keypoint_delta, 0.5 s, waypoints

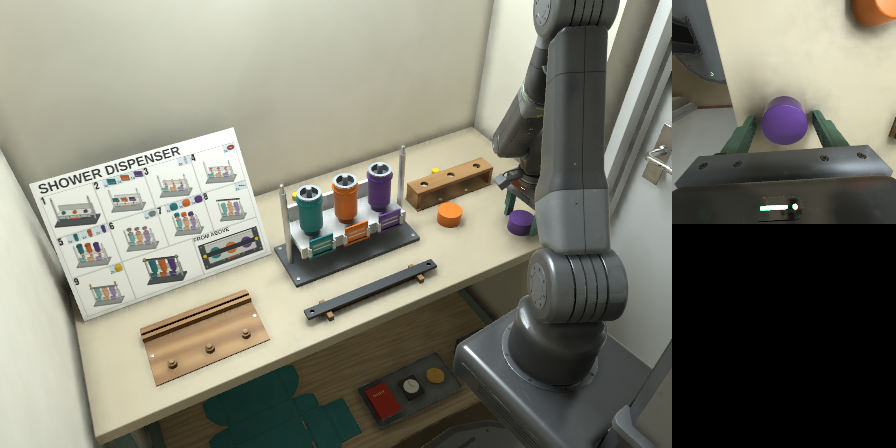R 413 881 972, 0 100 -1, -48 1 88, 76. Base. Camera 907, -2 67 74, 100 3 0

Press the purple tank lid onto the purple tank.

R501500500482501532516500470 B500500500
